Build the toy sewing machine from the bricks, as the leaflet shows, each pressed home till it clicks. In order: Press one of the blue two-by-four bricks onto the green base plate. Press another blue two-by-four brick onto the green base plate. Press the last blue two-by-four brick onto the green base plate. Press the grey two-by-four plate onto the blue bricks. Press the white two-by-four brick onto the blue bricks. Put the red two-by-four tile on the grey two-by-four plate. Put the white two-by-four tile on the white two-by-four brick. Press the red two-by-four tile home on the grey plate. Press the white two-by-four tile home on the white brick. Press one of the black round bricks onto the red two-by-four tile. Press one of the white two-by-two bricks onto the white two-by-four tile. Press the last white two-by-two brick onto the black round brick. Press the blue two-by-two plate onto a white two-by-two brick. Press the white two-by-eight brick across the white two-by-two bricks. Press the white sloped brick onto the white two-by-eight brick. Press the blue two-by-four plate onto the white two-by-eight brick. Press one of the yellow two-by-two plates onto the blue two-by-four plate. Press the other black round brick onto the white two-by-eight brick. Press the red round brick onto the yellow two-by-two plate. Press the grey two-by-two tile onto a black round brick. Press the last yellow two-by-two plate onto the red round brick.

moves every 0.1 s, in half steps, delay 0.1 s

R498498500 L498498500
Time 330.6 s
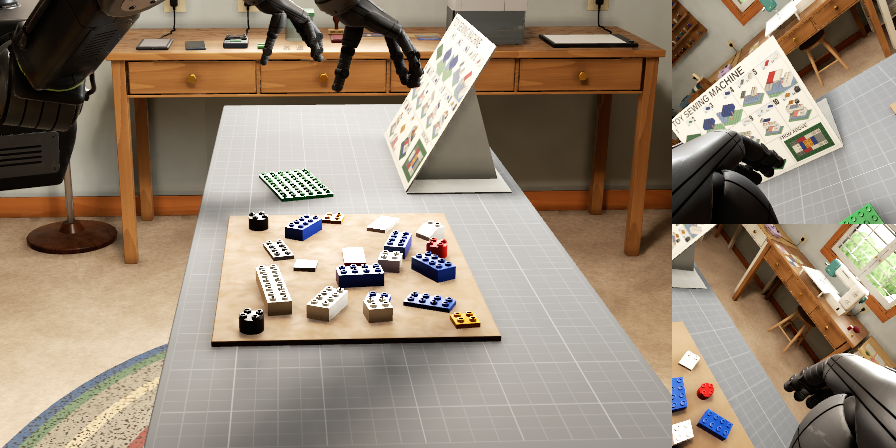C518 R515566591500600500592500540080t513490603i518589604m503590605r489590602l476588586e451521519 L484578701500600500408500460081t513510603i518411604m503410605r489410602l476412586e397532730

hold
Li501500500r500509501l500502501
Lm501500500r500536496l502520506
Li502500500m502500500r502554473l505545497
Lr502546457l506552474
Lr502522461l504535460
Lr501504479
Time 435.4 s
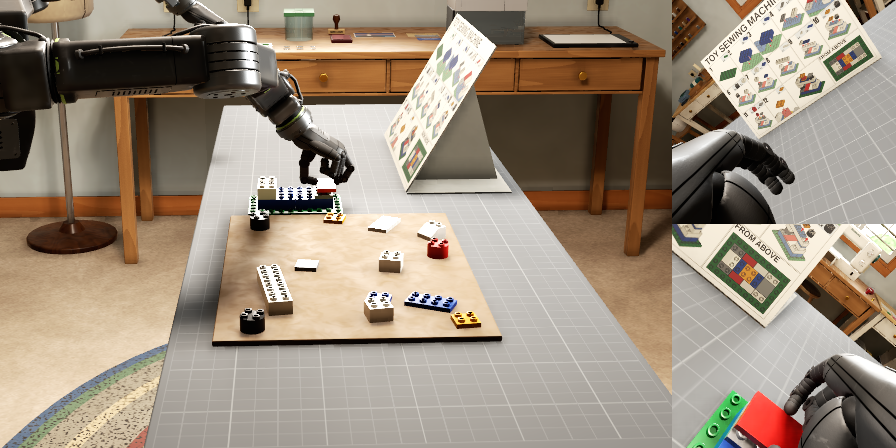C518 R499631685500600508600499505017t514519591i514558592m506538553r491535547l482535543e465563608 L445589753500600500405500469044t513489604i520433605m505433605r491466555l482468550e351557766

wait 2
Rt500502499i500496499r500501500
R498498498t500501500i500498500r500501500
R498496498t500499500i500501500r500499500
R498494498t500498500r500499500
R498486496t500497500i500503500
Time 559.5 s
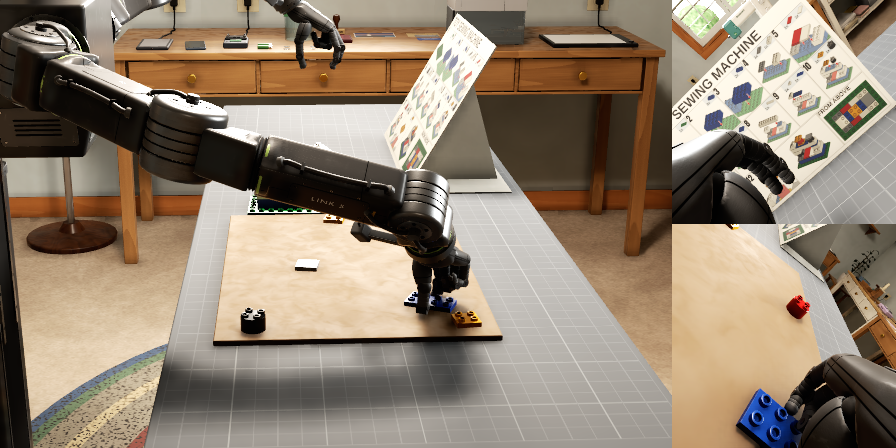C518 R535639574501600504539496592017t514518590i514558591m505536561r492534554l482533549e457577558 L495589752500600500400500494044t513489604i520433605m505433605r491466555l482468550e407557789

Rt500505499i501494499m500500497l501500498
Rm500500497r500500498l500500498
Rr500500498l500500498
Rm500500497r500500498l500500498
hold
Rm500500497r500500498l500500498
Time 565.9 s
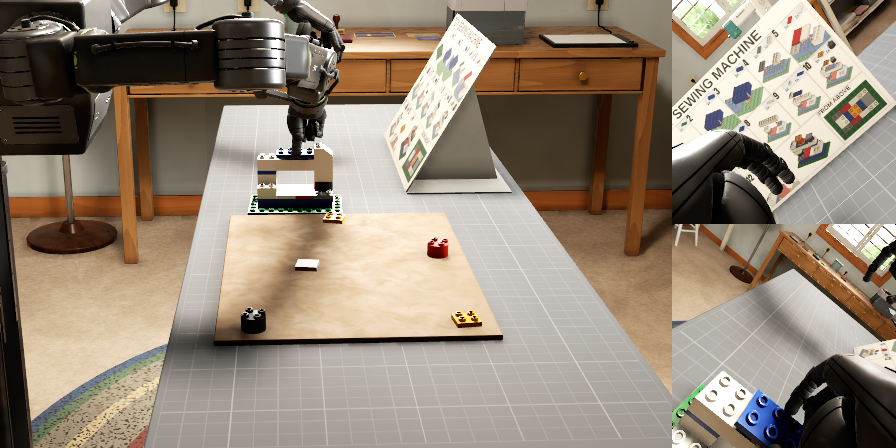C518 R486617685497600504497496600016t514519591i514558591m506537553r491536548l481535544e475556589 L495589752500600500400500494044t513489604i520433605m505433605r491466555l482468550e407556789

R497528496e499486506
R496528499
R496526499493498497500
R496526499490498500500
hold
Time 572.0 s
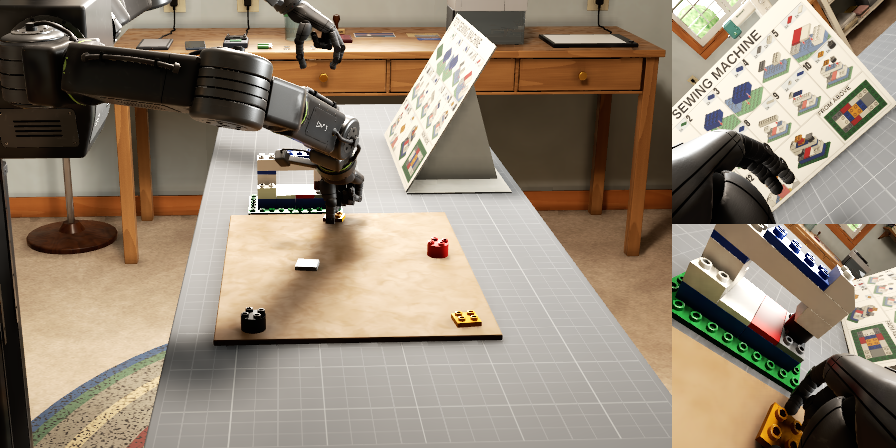C518 R503637662500600503517497598016t514519591i514558592m506537554r492534549l482534544e470566575 L495590752500600500400500494044t513489604i520433605m505433605r491466555l482468550e407557789

R498438498
R498416500
R494396503
R488384512500496502500m500501499r500501499e493446497
R473384533501490504500e500446514
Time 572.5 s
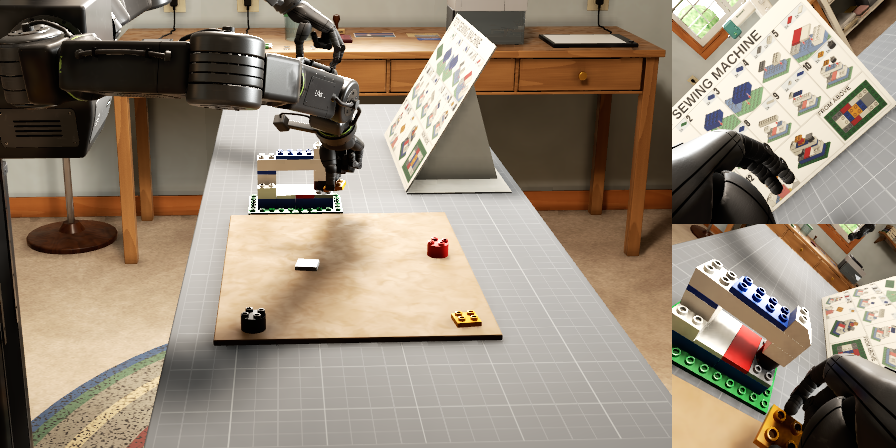C518 R502619662500600503517497598016t514519591i514558591m506537553r492535547l482535543e468557573 L495589752500600500400500494044t513489604i520433605m505433605r491466555l482468550e407557789

R459396556501484506500e510454535
R444426577501480508500e519470554
R436454588500476510500e526486567
R434488588500476510500e526498571
R439514579502478510500e526514571
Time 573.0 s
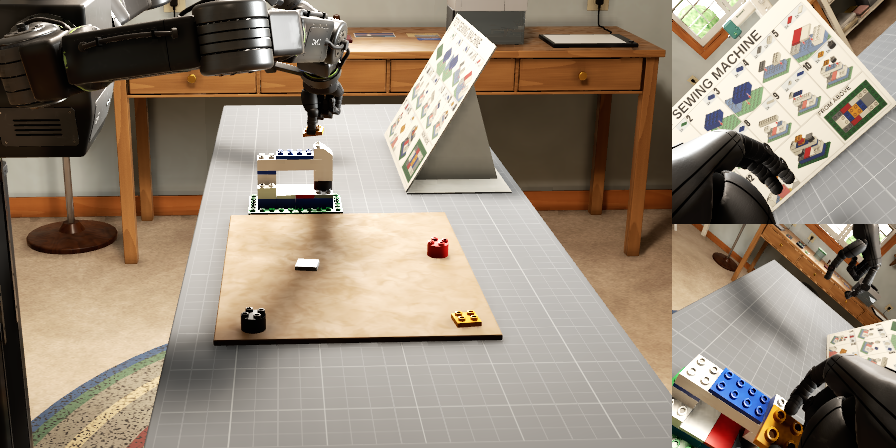C518 R492604676495600503504497600017t514519591i514558591m506538552r492535547l482535543e471551581 L495589752500600500400500494044t513489604i520433605m505433605r491466555l482468550e407557789

R458534552501486508500
R478540524503492504500
R493530505
hold
hold
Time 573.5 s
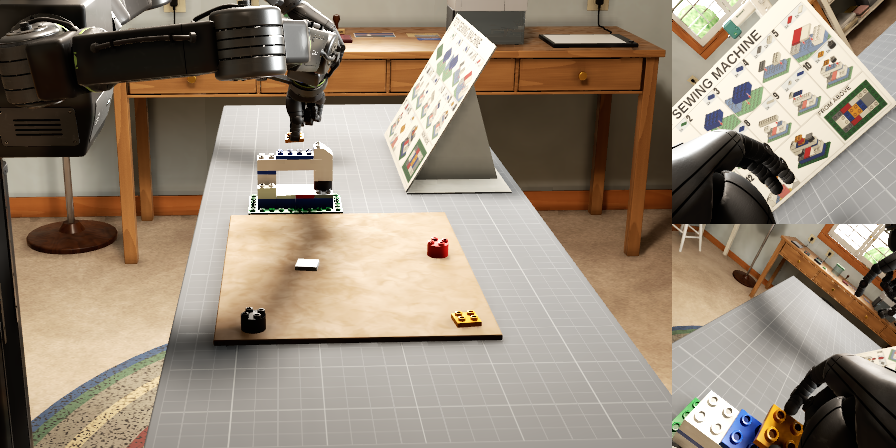C518 R486610685491600503496496600017t514519591i514558591m506538552r492535547l482535543e474554590 L495589752500600500400500494044t513489604i520433605m505433605r491466555l482468550e407557789

hold
R500514498497498505500t500504498i501493498m500500501
R500528498494498511500t500508497i502490496
R499530496t500509497i502489496
R500518498t500510496i502488495r499501500
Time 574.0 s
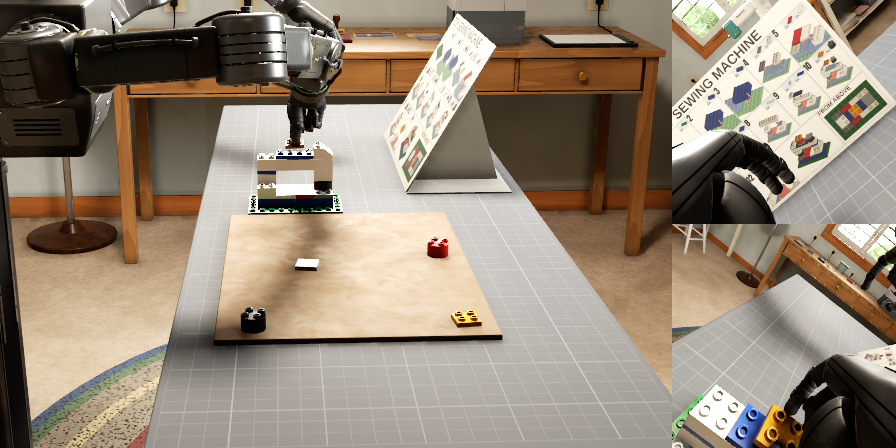C518 R486613685487599501495498600017t514519591i514558592m506538553r492535547l482535543e475556591 L495589752500600500400500494044t513489604i520433605m505433605r491466555l482468550e407557789

R495506497
hold
R495500497
R499500496
R502500498
R504500499
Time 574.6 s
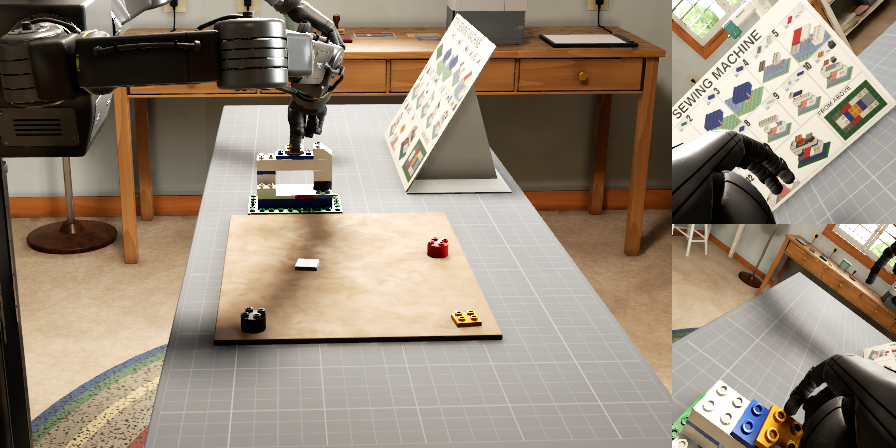C518 R485615685486599500495499600017t514519591i514558592m506538553r491536547l482535543e475558591 L495589752500600500400500494044t513489604i520433605m505433605r491466555l482468550e407557789

R500500502
R496500503
R494500501
R493502497
R495504495
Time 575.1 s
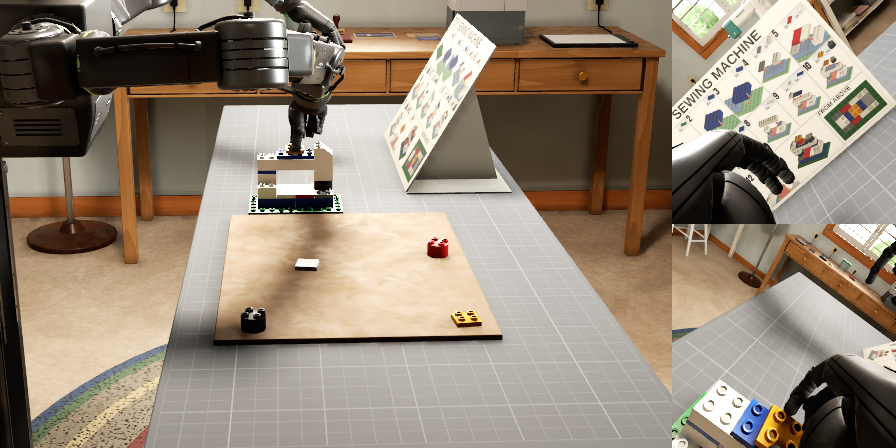C518 R485615685486599500495499600017t514519591i514558592m506538553r491536547l482535543e475558592 L495590752500600500400500494044t513489604i520433605m505433605r491466555l482468550e407557789

R499506494
R499512496
R499518496
R499522496
R499522496
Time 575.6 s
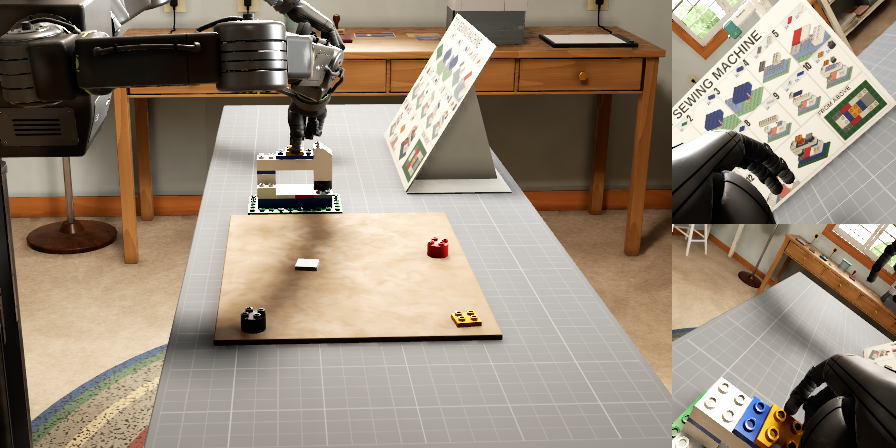C518 R485616685486599501495499600017t514519590i514559591m506538553r491536547l482535543e475559592 L495589752500600500400500494044t513489604i520433605m505433605r491466555l482468550e407557789

hold
R500520498
hold
hold
hold
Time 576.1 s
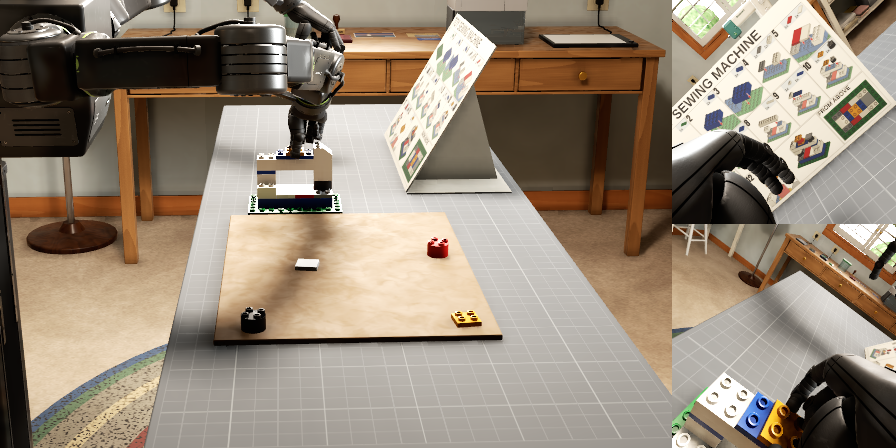C518 R486617685486599501495499600017t514519590i514559590m506538553r491536547l482535543e475560592 L495589752500600500400500494044t513489604i520433605m505433605r491466555l482468550e407557789

R497500496t500508498i501490498e501496504
R497492496t500503500i500496500e501492504
R498488498t500499500i500501500e501492504
R499488496t500498499e500496502
R497490496t500497500i500502500e501498504
R498490498t500497500i500503500e501498504
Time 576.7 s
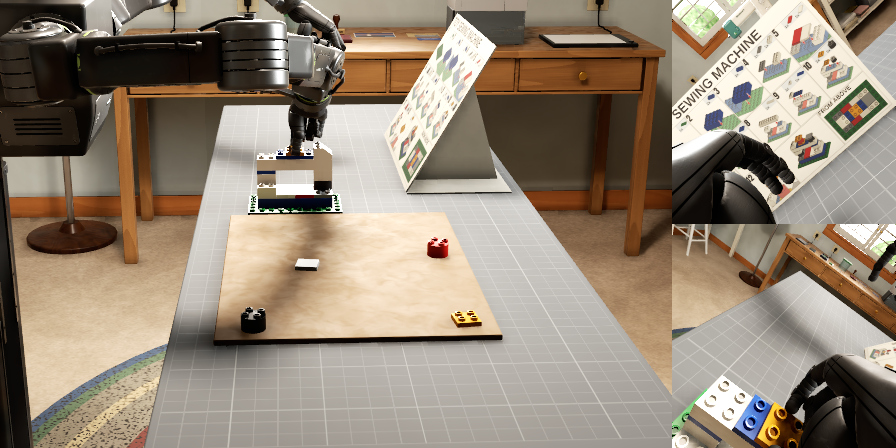C518 R486616685486599500495499600018t514518590i514560591m506538553r491536547l482535543e475558592 L495590752500600500400500494044t513489604i520433605m505433605r491466555l482468550e407557789

R498484498t499497500i499504500m500499503r500500501l500499502e501494504
R498472498m500499506r500498505l500498505e498484498
R497452496t499499500i499502500m500498506r500499504l500499504
R498436498m500499506r501497504l500500502
R498446498r500499504l501500501
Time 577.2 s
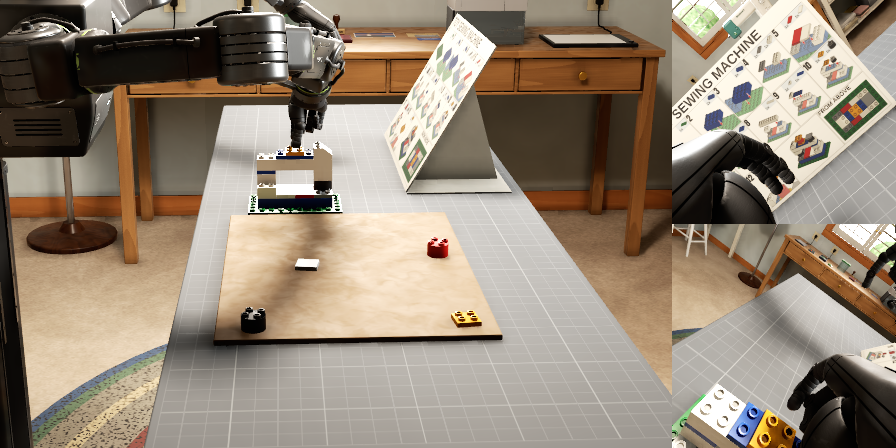C518 R486611685486599500495499600023t513514590i514564591m506537558r491535551l481533547e475556591 L495590752500600500400500494044t513489604i520433605m505433605r491466555l482468550e407557789

Rr500499504l501500501
hold
Rl500500501
Rl500500501
Rm500501501l500500501
Rl500500501
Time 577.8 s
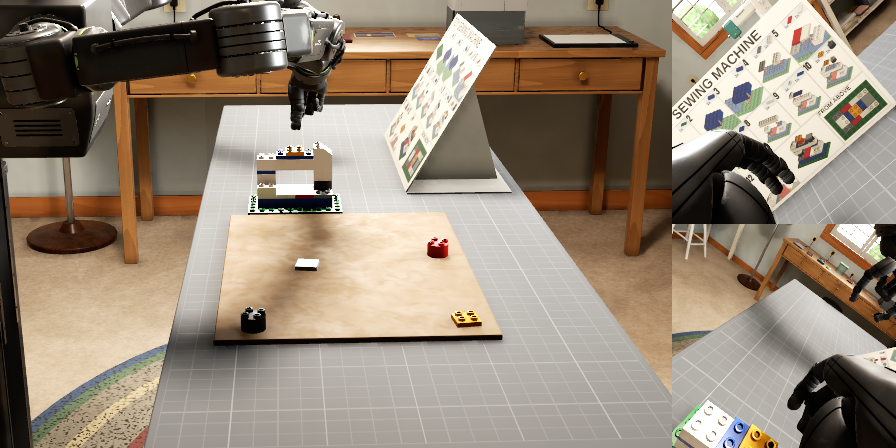C518 R486605685486599500495499600023t513514590i513564591m506537562r491533555l482533549e474553591 L495589752500600500400500494044t513489604i520433605m505433605r491466555l482468550e407557789

Rt500499501i500502502
Rt501496507i500507509m499501510
Rt502488512i501516513m498510527
Rt502480512i504520511m499534540l501500501
Rt500480507i506516505m500546533
Ri505507501m501543516
Rt498495500i503503500m502524503
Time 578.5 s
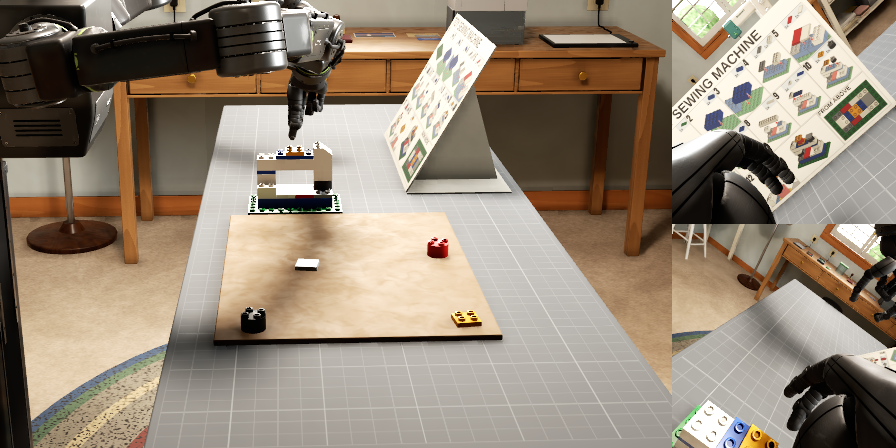C518 R486605685486599500495499600074t514493604i518587605m504572605r491534555l482533550e474553591 L495589752500600500400500494044t513489604i520433605m505433605r491466555l482468550e407557789

Rt499498499m501511499
hold
hold
Rm500501500
hold
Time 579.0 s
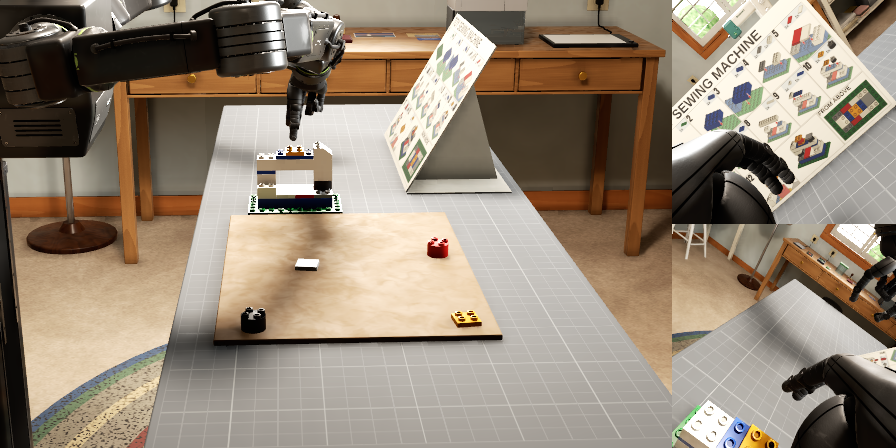C518 R486605685486599500495499600080t513490603i519587605m505589605r491534555l482533550e474553591 L495589752500600500400500494044t513489604i520433605m505433605r491466555l482468550e407557789

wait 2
R497494482t499511501i501496500m500495500
R495492460500502500500t499516501i501490500m500489500
R493492426500504498500t500510501i501489500m500487500e479492435
R491498398499508496500t500508501i500493499m500488500e466494410
R489504374499508496500i500499499m500495500e450498387
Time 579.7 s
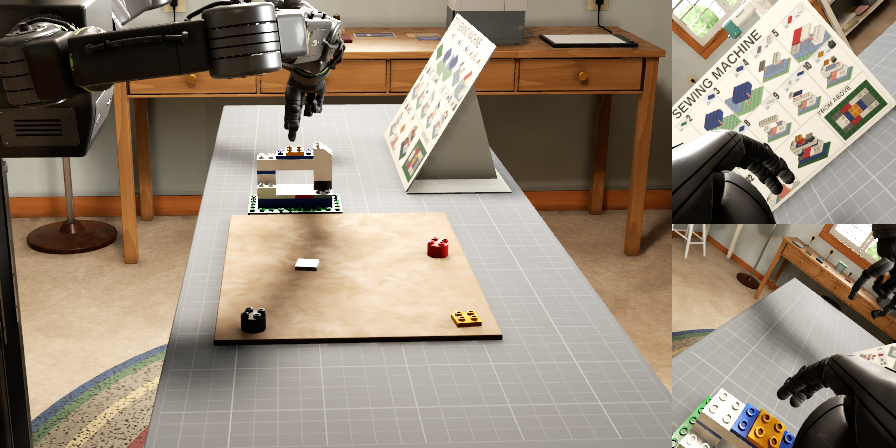C518 R485604675487599501497499600061t513503604i520576605m505577605r491534555l482533550e471552581 L495589752500600499400500494044t513489604i520433605m505433605r491466555l482468550e407557789

R488508360499510496500t500502500m500500501e436508377
R487512354499510496500t500506500i500497500m500499500e424514377
R489514352499510496500t500501500i500497500m500498500e415518385
R487516352497510496500t500504500
R489518352497510496500t500498500i500499500
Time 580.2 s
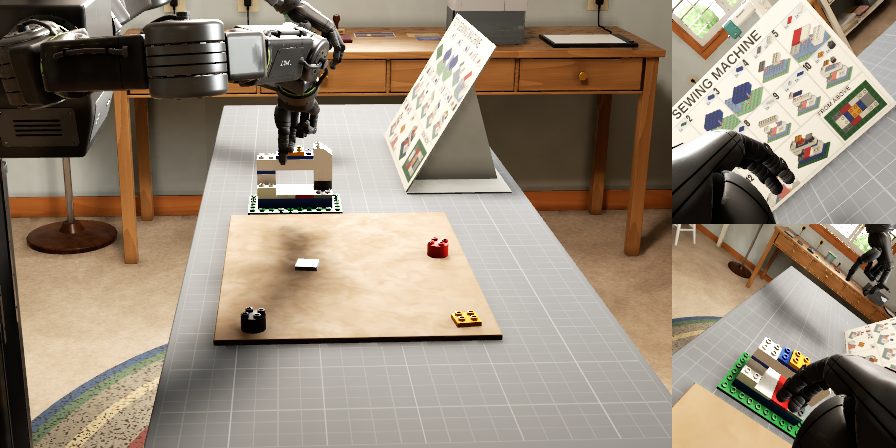C518 R483606647490600502504499600054t513507605i520574605m505574605r491534555l482533550e459554560 L495589752500600499400500494044t513489604i520433605m505433605r491466555l482468550e407557789

R487520352497510496500
R489520352497510496500t500498500
R487520352497510496500
R487522352497510496500
R487524352497510496500
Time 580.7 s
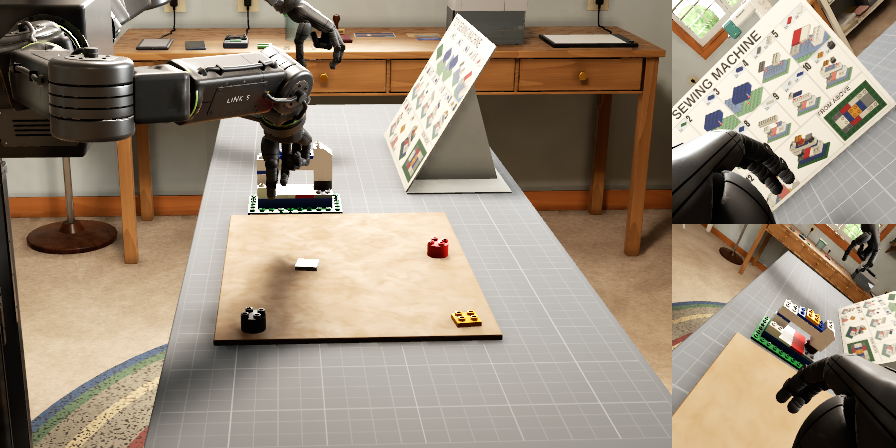C518 R481610616494600502512499599054t513506605i520573605m505573605r491534555l482533550e435561540 L495589752500600500400500494044t513489604i520433605m505433605r491466555l482468550e407557789

R489524352497510496500
R489526352497510496500
R489526354497510496500
R487528354497510496500
R488530356497510496500
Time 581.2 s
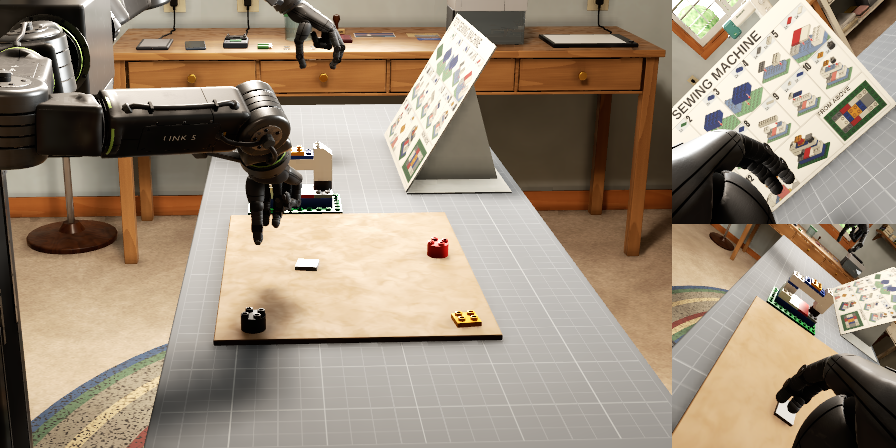C518 R479617581497600502521499598054t513506605i520573605m505573605r491534555l482533550e409566532 L495589752500600500400500494044t513489604i520433605m505433605r491466555l482468550e407557789

R489530362497510496500e451514496 Le502500502
R489530376495510497500
R491528402
R494526432496504499500
R498516462498502498500
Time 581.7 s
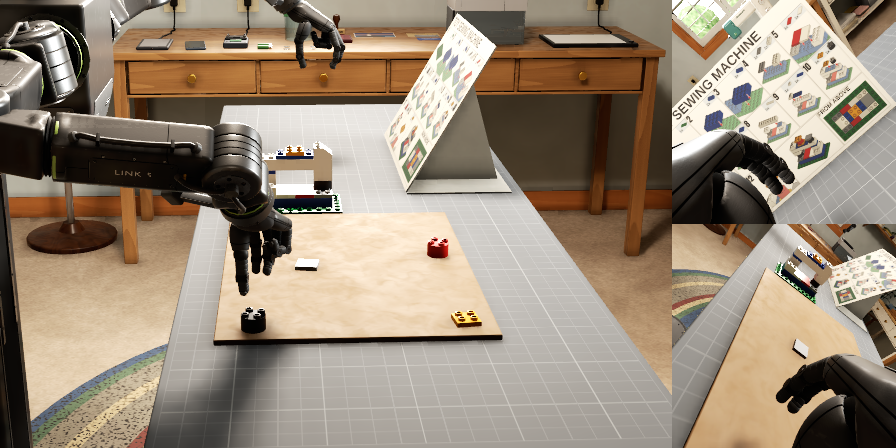C518 R477623556499600501526499596054t513506605i520573605m505573605r491534555l482533550e401568532 L495589752500600500400500494044t513489604i520433605m505433605r491466555l482468550e407557789

R497508484
hold
hold
hold
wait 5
R501518504t500504500i500495500m500495500
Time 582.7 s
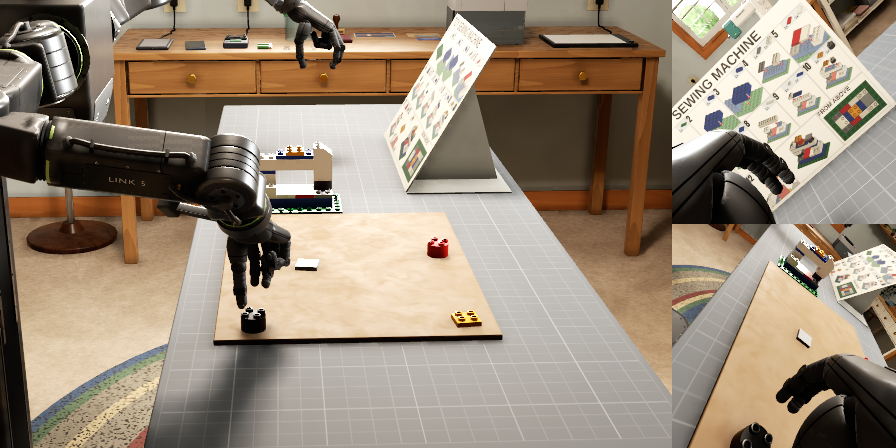C518 R477624554500600500527500596054t513506605i520573605m505573605r491534555l482533550e401568532 L495589752500600500400500494044t513489604i520433605m505433605r491466555l482468550e407557789

R501536506
R501544506500498500500t500504500i500495500m500495500
R500538502t500504500i500495500m500495500
R498526500t500504500i500495500m500495500
R498516500t500504500i500495500m500495500
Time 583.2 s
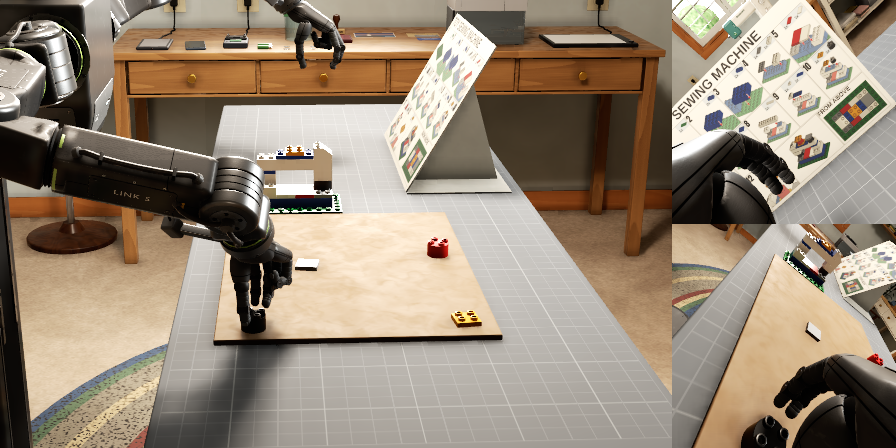C518 R478632555500600500526500597041t513512605i520565605m505566605r491534555l482533550e404568532 L495589752500600500400500494044t513489604i520433605m505433605r491466555l482468550e407557789

Rt500504500i500495500m500495500
Rt500504500i500495500m500495500
R498500500t500504500i500495500m500495500
Rt500504500i500495500m500495500
Rt500505500i500495500m500495500
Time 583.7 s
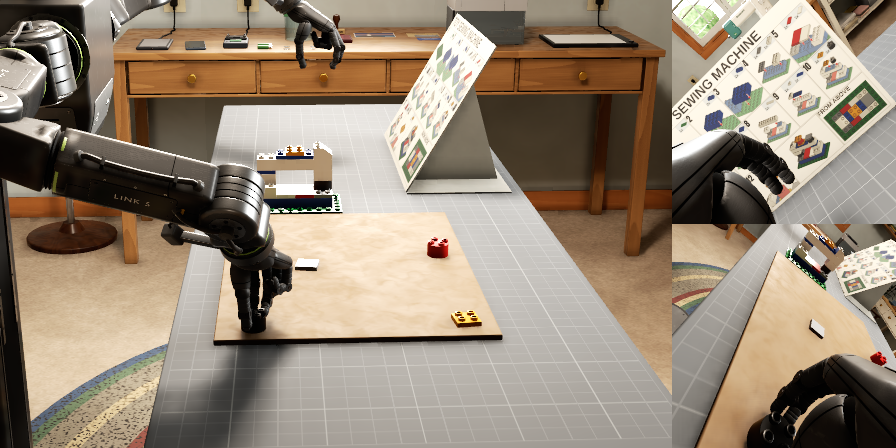C518 R478633555500600500526500597030t513516605i520559605m505559605r491534555l482533550e404568532 L495589752500600500400500494044t513489604i520433605m505433605r491466555l482468550e407557789

Rt500500499i500495500m500495500
Rt500506499i500498499m500498499
Rt501517496i499494498m500494497r500501498l500500498
Rt502528492i498490497m500490496r500500497
Rt503528491i498488496m499488495
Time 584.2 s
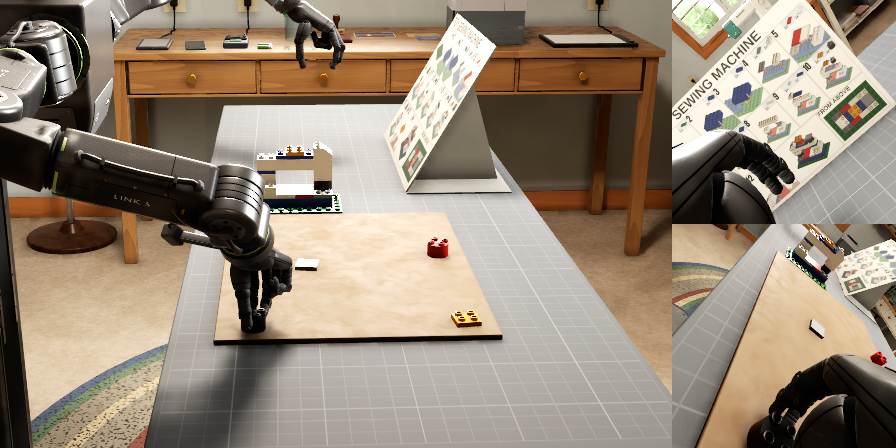C518 R478633555500600500526500597025t513519604i520556605m505557605r491534554l482533549e404568532 L495589752500600500400500494044t513489604i520433605m505433605r491466555l482468550e407557789

Ri498486496m499486495r500500498l501500498
R498498502m499486494r500500498
R498492513r500500498l501500498
R498484525r500500498l500500498
R498474547500498498500
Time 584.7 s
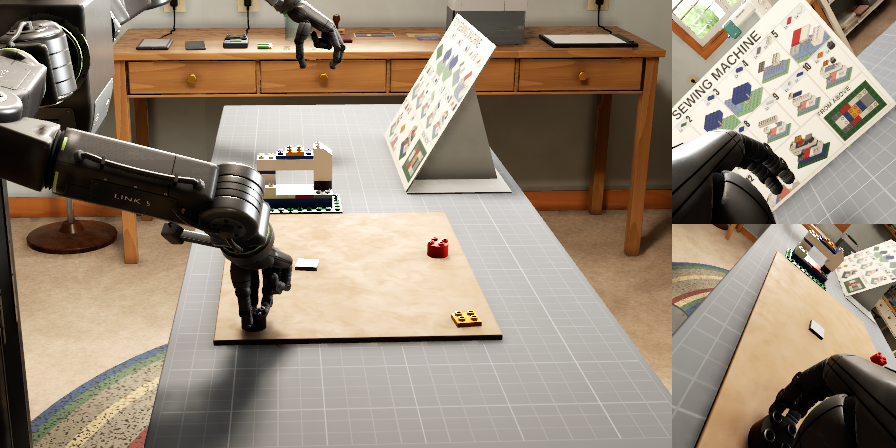C518 R478633556500600500526500597024t513519604i520556605m504556605r492534551l483533546e404568532 L495589752500600500400500494044t513489604i520433605m505433605r491466555l482468550e407557789

R498468569500494498500r500500498l500500498
R495462600500492500500
R495458627500490500500
R494456643502490500500t502526491r500501498l500501499
R493456651502490500500
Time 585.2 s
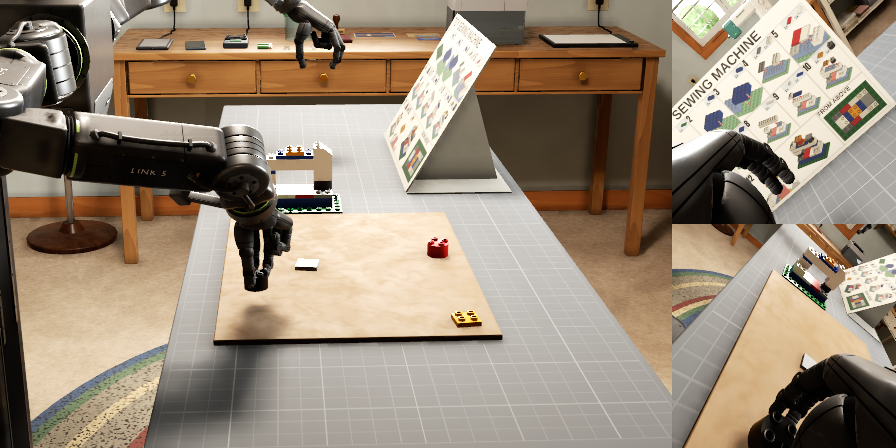C518 R477624578500600499521501598024t513519604i520556605m504556605r492534549l482533544e406567532 L495589752500600500400500494044t513489604i520433605m505433605r491466555l482468550e407557789

R493458651502490500500
R494458653502490500500
R494460653502488500500e599478524 Le498500500
R494462653502488500500e611470534
R494462653502488500500
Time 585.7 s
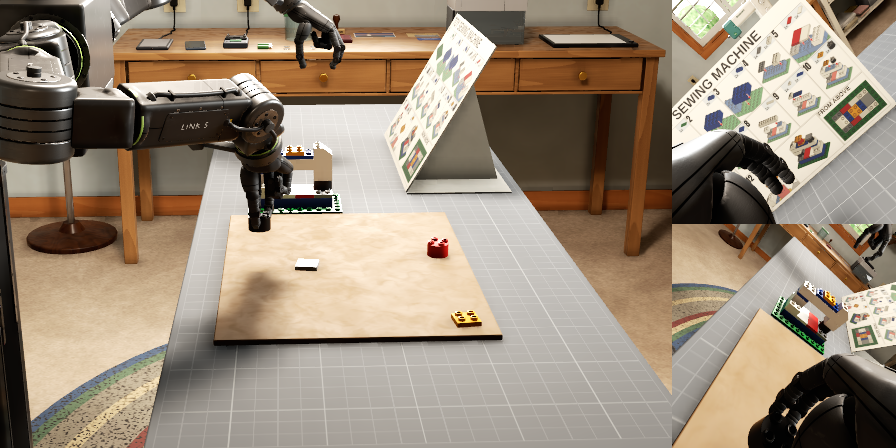C518 R476616608500600499513501599024t513519604i520556605m504556605r492534548l482534543e420565534 L495589752500600500400500494044t513489604i520433605m505433605r491466555l482468550e407557789

R494464653502490500500
R494464653502490500500
R494466653502490500500e628458594
R494466653502490500500e622456609
R494468655502490500500e612454619
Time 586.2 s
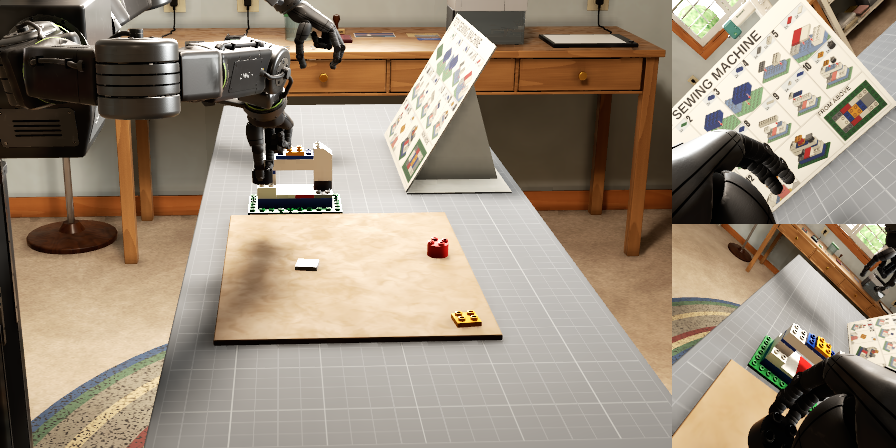C518 R475608644500600499505501600024t513519604i520556605m504556605r492534548l482534543e452555552 L495589752500600500400500494044t513489604i520433605m505433605r491466555l482468550e407557789

R494470655502488500500e601462631
R494474653502488500500e586466635
R495484647504490499500e572478636
R494496633504492499500e556490624
R494512596502494500500e539502595
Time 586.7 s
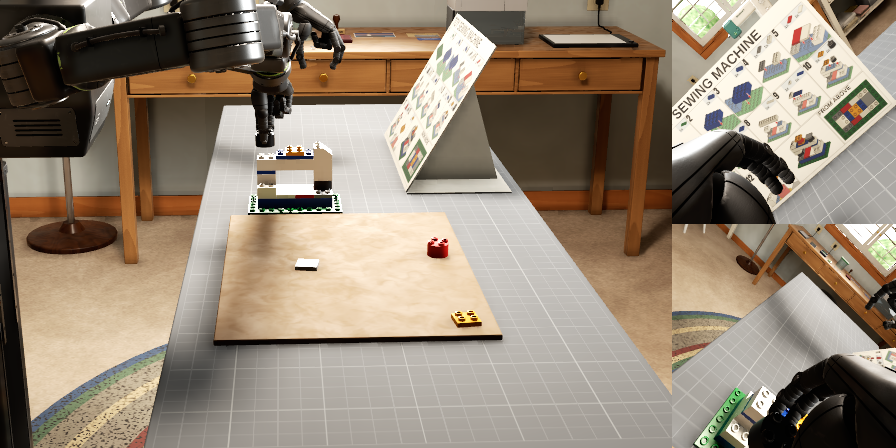C518 R474604677500600499497501600024t513519604i520556605m504556605r492534548l482534543e470548581 L495589752500600500400500494044t513489604i520433605m505433605r491466555l482468550e407557789

R496522560e523508565
R498520527t501526491i498486495m501487495r500501499l500501499
hold
hold
hold
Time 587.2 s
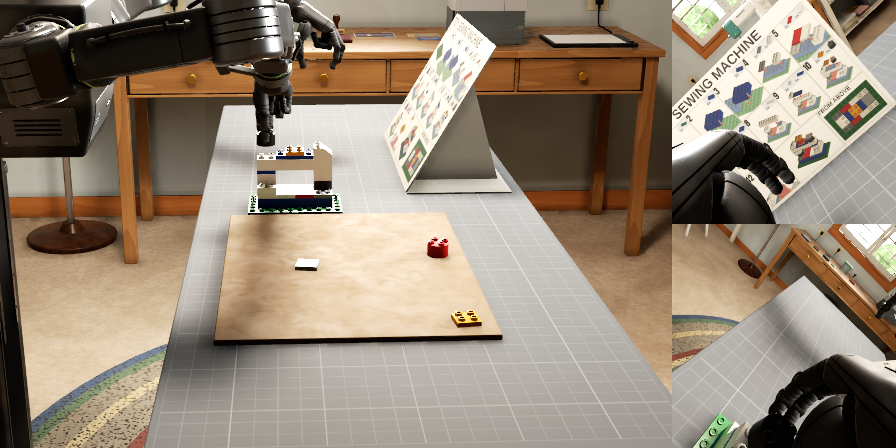C518 R474607685500600500495500600024t512519604i520556605m506557605r492535547l482535543e473549589 L495589752500600500400500494044t513489604i520433605m505433605r491466555l482468550e407557789

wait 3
R497500496
hold
hold
R499498496t504527491r499501500
hold
hold
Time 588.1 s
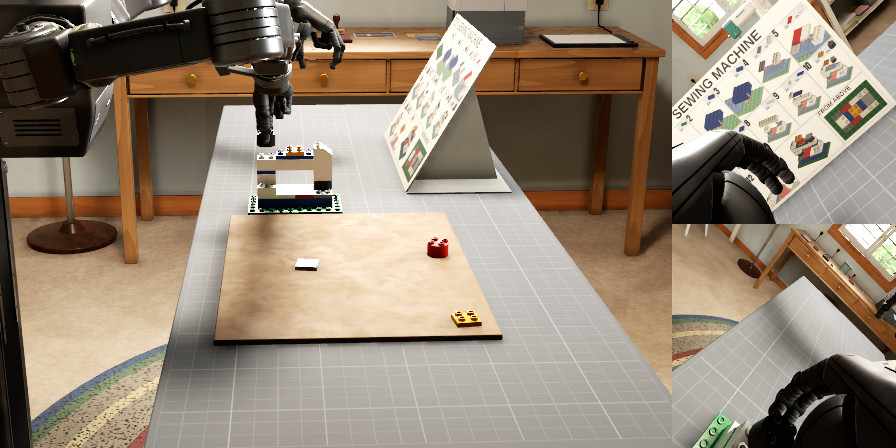C518 R474607685500600500495500600024t512519604i520556605m506557605r491536547l482535542e473549589 L495589752500600500400500494044t513489604i520433605m505433605r491466555l482468550e407557789

R498516498502498500500
R496530501
R496530501500498500500
R496516499
hold
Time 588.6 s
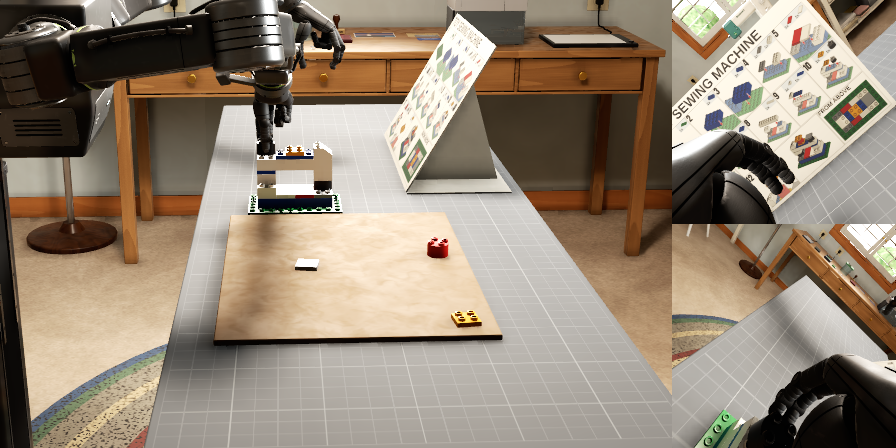C518 R474612685500600500494500600024t512519604i520556605m506557605r491536547l482535542e474551589 L495590752500600500400500494044t513489604i520433605m505433605r491466555l482468550e407557789

R493500497
R497500496
R499500496
R504500497
R502500500
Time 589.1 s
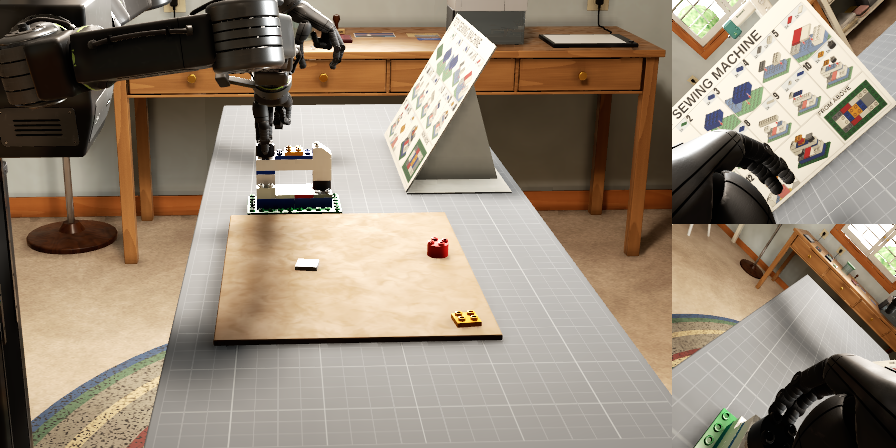C518 R474612685500600500494500600024t513519604i520556605m506556605r491536547l482535542e474552589 L495589752500600500400500494044t513489604i520433605m505433605r491466555l482468550e407557789

R500500502
R496500503
R494500501
R493500497t504527491
R495502495
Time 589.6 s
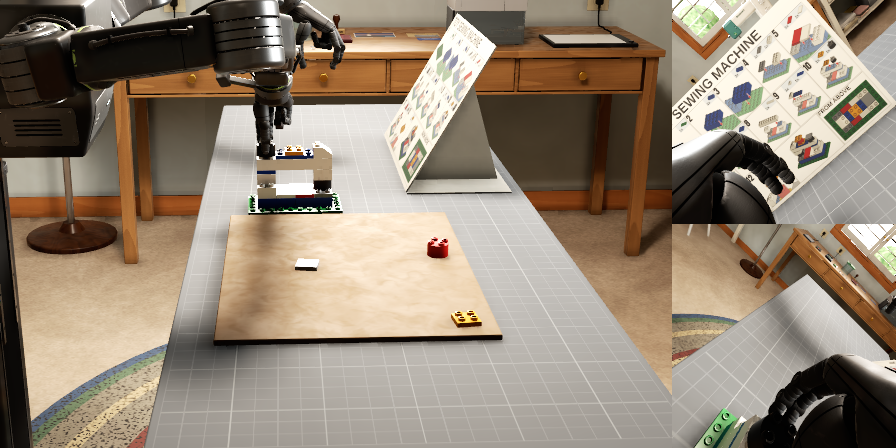C518 R473612685500600500494500600024t513519604i520556605m506556605r491536547l482535542e474552590 L495590752500600500400500494044t513489604i520433605m505433605r491466555l482468550e407557789

R499506496
R499510496
R500514498
R499518496
R500520498
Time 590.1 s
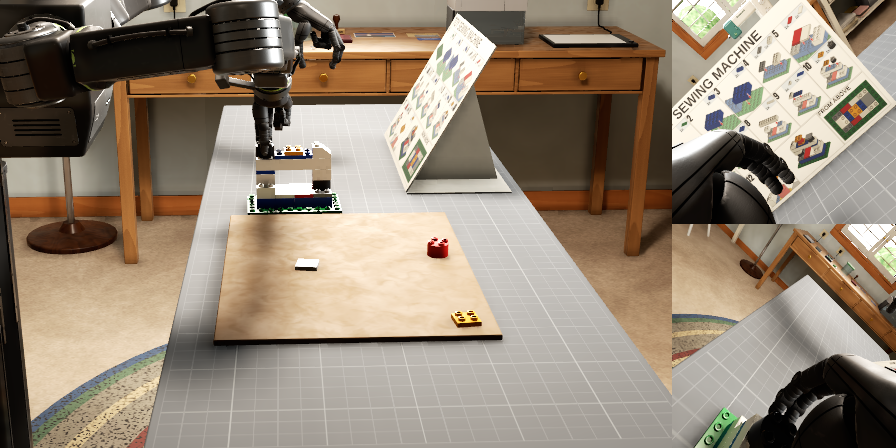C518 R473613685500600500494500600024t513519604i520556605m506556605r491536547l482535542e474552589 L495589752500600500400500494044t513489604i520433605m505433605r491466555l482468550e407557789

hold
hold
Rt502527490i498488496
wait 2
R499514496
hold
Rt502521495i498491498m499491497
R499506496t500507499i499497499m500497499
R499500496t500499500i500501500m500501500
R501496496t500499500i500501500
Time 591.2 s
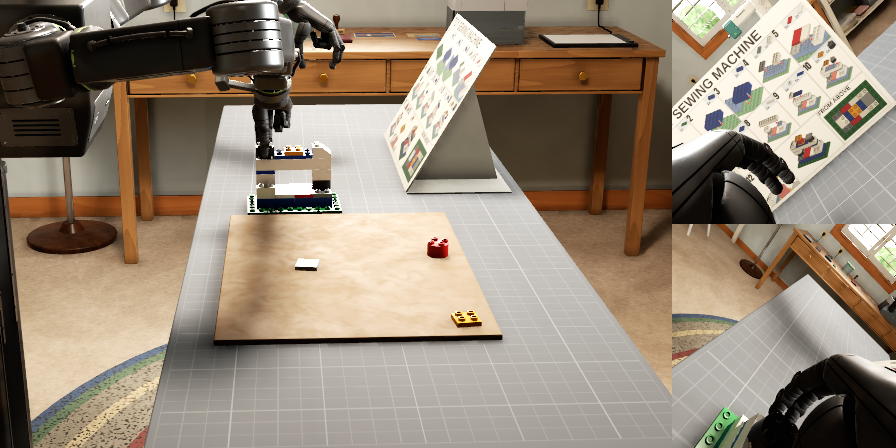C518 R473613685500600500494500600026t513518604i520556605m506556605r491536547l482535542e474553590 L495589752500600500400500494044t513489604i520433605m505433605r491466555l482468550e407557789

R499494496t500498500i500501500m500501500
R499492496t500498500i500502500m500502500
R498492498t500495500i500506500m500507500r500499501l500499501
R498484498t500491500i500512500m500513500
R500474498t500491500i500513500m500513500r500499505l501498504e496482501
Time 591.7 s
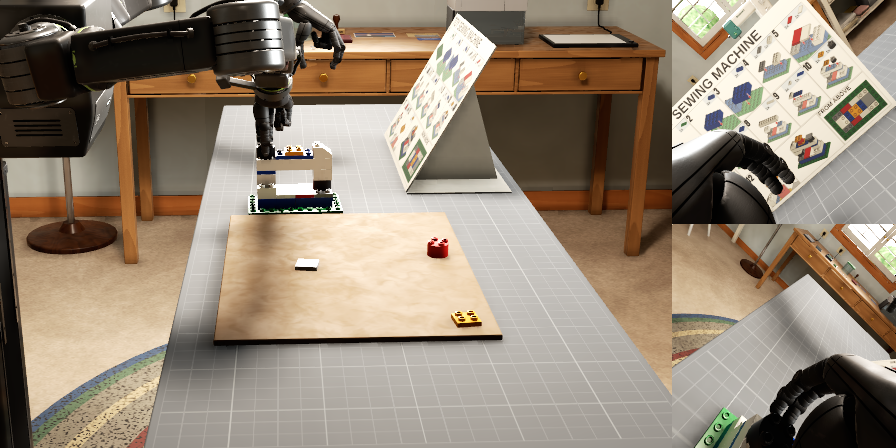C518 R474612685500600500494500600035t513514604i520561605m506562605r491535547l481535543e474552589 L495589752500600500400500494044t513489604i520433605m505433605r491466555l482468550e407557789

R508460488500502500500r500499504
R522454476500504500500l501499505
R550458449500510500500r501498503
R578472422500516500500l500500503
R597492404500520500500r500499502
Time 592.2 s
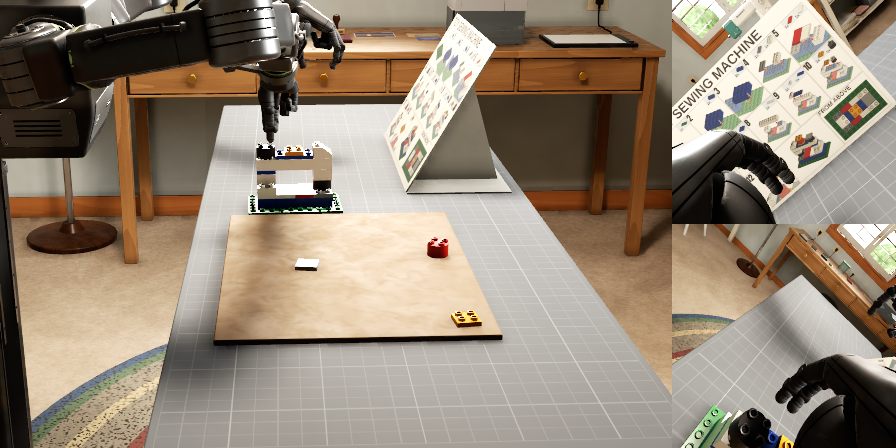C518 R477605681500600500496500600054t513506604i520572605m506573605r491534552l482533548e472549585 L495589752500600500400500494044t513489604i520433605m505433605r491466555l482468550e407558789

R604510397500522500500e474526429
R604522399500522500500r500501501e478528445
R604528399500522498500e480528453
R604532399500522498500r500501501e483532462
R604534399500522498500e487530472
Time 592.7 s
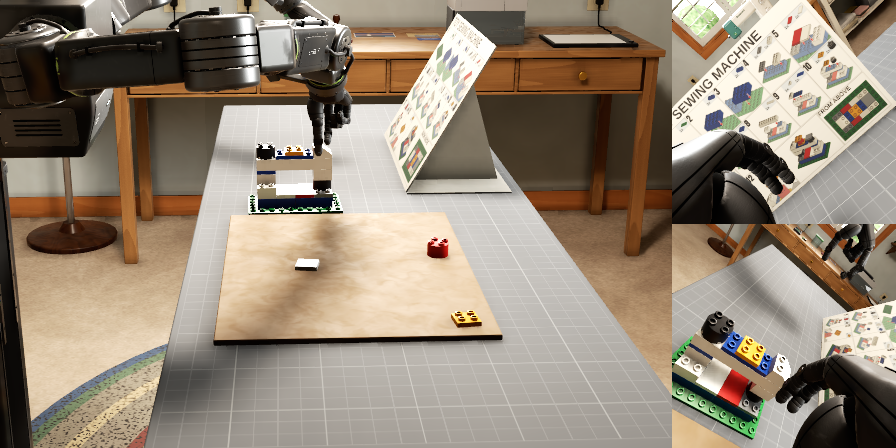C518 R502607658499600501514500599054t513506604i520572605m506573605r492533554l482533550e466556569 L495589752500600500400500494044t513489604i520433605m505433605r491466555l482468550e407557789

R602536399500522500500
R602536399498522498500
R603538401498522498500
R601540404498520498500
R594542409500520498500
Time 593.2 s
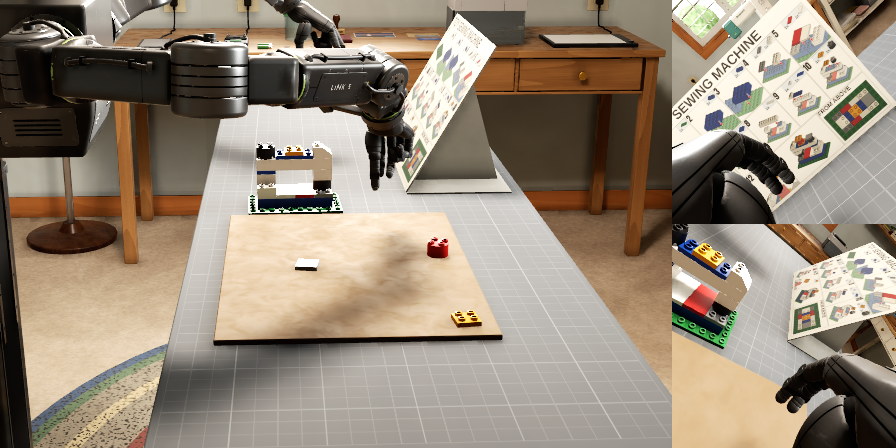C518 R525615637499600500530500595054t513506604i520572605m506573605r492534555l482533550e465563566 L495589752500600500400500494044t513489604i520433605m505433605r491466555l482468550e407557789

R583542419500518498500
R566538436500514498500
R546532458500510498500
R525520478
hold
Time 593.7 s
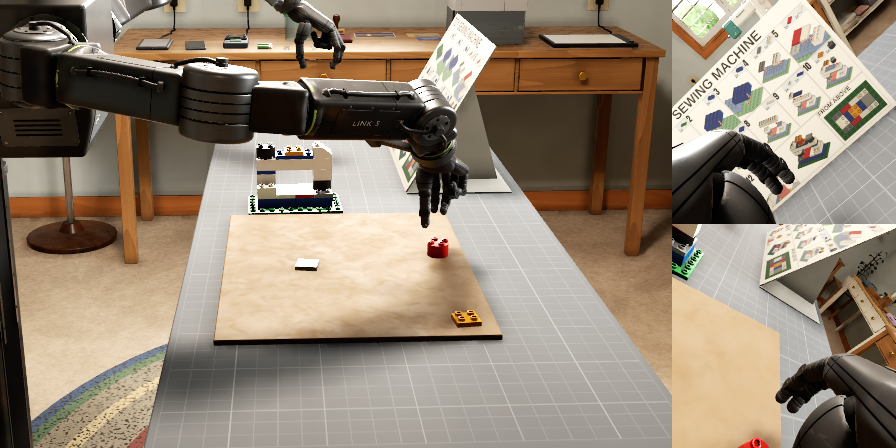C518 R541624622499600501540500592054t513506604i520572605m506573605r492534555l482533550e467570570 L495589752500600500400500494044t513489604i520433605m505433605r491466555l482468550e407557789

hold
hold
hold
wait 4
R496518501t500506500i499494500m499495500e503502506
R496536501498500500500
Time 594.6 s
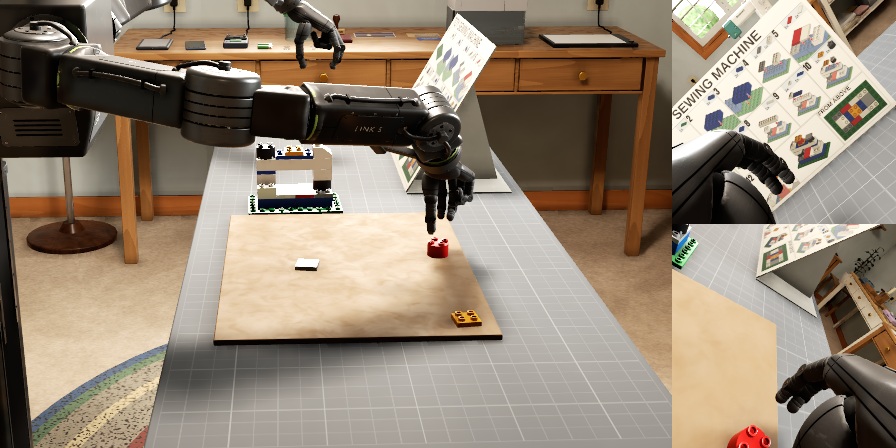C518 R542624622500600500540500591054t513506604i520572605m506573605r492534555l482533550e467570570 L495589752500600500400500494044t513489604i520433605m505433605r491466555l482468550e407557789

R496544501t500506500i500494500
R498538498t500505500i500495500m500495500
R498526498t500504500i500496500
R498516498t500504500i500495500m500496500
R498508500t500504500m500496500
